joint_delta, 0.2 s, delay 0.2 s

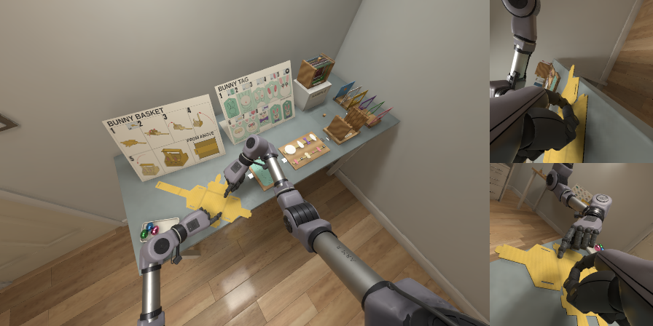R joints 36 -1 52 -137 108 70, 499 -48 28, -9 17 -98, -45 87 19, 0, tips 33 78 95, 26 110 121, 5 40 64, -11 37 59, -27 36 55. L joints -10 11 105 -121 65 78, 408 105 3, 51 -13 -85, -5 98 -18, 0, tips 33 -78 95, 27 -111 121, 5 -40 64, -11 -37 59, -27 -36 55. Torso joints 513. Base. Camera 224 -18 728, 47 -13 -87, -27 -96 0

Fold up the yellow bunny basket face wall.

R558517405504481465500t500500501i500500500m500500500r500500500l500500500 L499500501481502501500t500500500i498516504r500500500l500500501 B500500500
